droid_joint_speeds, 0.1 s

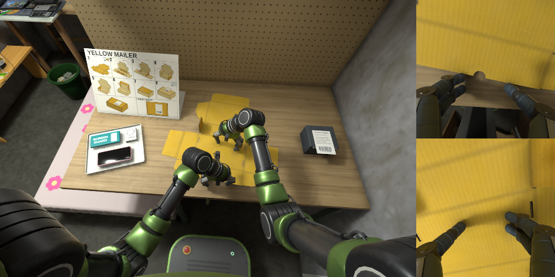R joints -13 14 85 35 -79 118, 562 -49 19, 1 -1 -100, -27 -96 0, 66, tips 0 -43 146, 12 40 147, -12 41 146. L joints -29 -8 111 34 -81 119, 377 -12 23, 5 0 -100, 0 -100 0, 65, tips 0 41 145, 12 -41 146, -12 -41 147. Torso joints 639. Base. Camera 95 5 829, 52 4 -86, 7 -100 0

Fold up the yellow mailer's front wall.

[0.00, 0.00, 0.00, 0.00, 0.00, 0.00, 0.49, 0.000, 0.000, 0.000, 0.000, 0.000, 0.000, 0.000, 0.000, 0.000, -0.04, -0.03, 0.12, -0.09, 0.05, -0.01, 0.47, 0.000, 0.013, -0.002, 0.000, 0.000, 0.000, 0.000, 0.000, 0.000, 0.001, 0.000, 0.000, 0.00]
